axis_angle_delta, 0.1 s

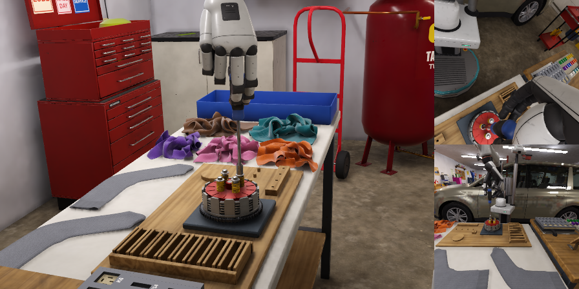R 615 124 304, 25 -22 -94, -68 66 -33, 36, tips 21 38 176, 34 95 178, 8 95 178, -14 57 94, -30 55 84. Base. Camera 11 933 506, 61 -74 -30, -78 -63 -4

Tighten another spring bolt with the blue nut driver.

position: 0.0 0.0 0.0; rotation: -0.88 0.47 0.01 0.6; gripper: 2.6; thumb: 0.0 0.5 0.0; index: 0.0 -0.5 0.0; middle: 0.0 -0.5 0.0; ring: 0.0 0.0 -0.1; little: 0.0 0.0 0.0
base: 0.0 0.0 0.0
